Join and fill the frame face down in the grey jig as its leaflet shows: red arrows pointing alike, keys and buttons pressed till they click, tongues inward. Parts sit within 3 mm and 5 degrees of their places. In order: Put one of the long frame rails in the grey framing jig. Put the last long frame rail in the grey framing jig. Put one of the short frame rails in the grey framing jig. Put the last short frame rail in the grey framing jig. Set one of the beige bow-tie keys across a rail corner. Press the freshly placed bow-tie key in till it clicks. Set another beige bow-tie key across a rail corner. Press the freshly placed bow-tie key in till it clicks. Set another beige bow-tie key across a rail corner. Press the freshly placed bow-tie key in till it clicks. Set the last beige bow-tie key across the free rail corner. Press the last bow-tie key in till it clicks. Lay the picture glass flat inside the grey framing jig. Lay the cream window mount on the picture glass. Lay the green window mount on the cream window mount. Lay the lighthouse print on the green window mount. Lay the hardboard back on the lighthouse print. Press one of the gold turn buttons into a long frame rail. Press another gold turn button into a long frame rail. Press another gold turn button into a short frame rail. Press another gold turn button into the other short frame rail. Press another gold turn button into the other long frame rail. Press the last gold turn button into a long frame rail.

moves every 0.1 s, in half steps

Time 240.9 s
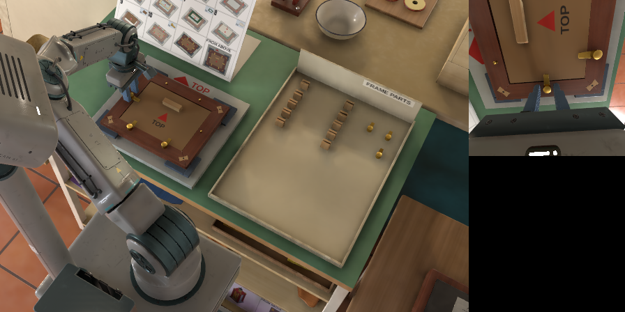C558 R442815495501600499451500413025e413715422

R525462493
R555468490
R584484480
R608494476500496500500e538478520
R622498474500492500500
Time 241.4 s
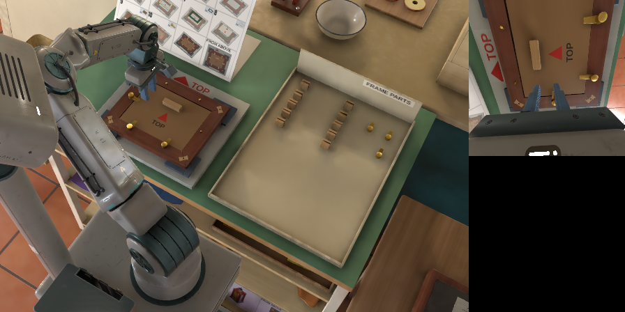C558 R457809491501600499452500412025e419709423

R628500473500484500500
R630500471500476500500
R630498471500468498500e572476530
R630498471500462498500e576482530
R630500471500460500500e582484531
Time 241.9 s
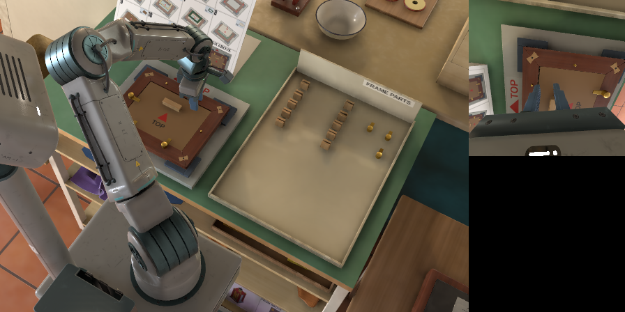C558 R490809483501600499473500404025e437702431

R630500471500460500500
R630500471500460500500
R628500471500460500500
R630498471500460500500e595498521
R630498471500460500500e593504520
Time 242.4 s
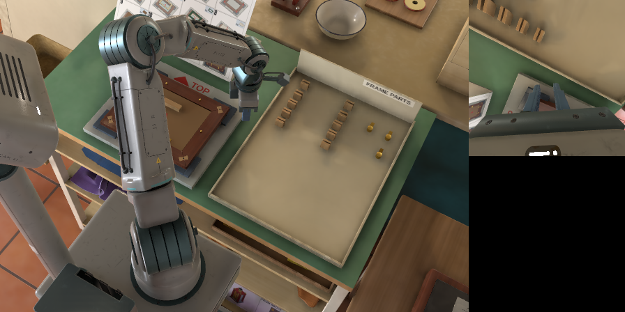C558 R523809476501600500508500400025e462699437

R628500471500460500500
R630500471500460500500
R630500471500460500500
R630498471500460498500
R628500471500460498500e597522499
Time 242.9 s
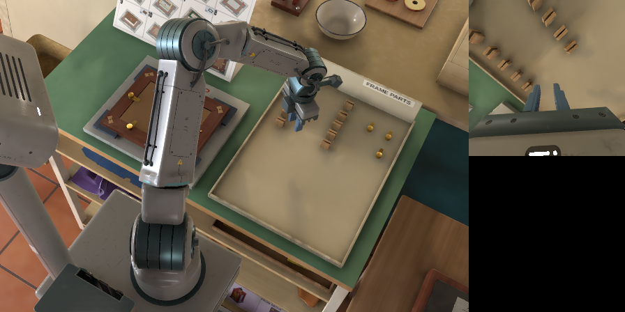C558 R556809468500600500543500410025e488702439

R628500471500460500500e596528497
R630500471500460500500e600532493
R630500471500460500500e601534485
R628500471500460500500e600540481
R626500472500460500500e598546475
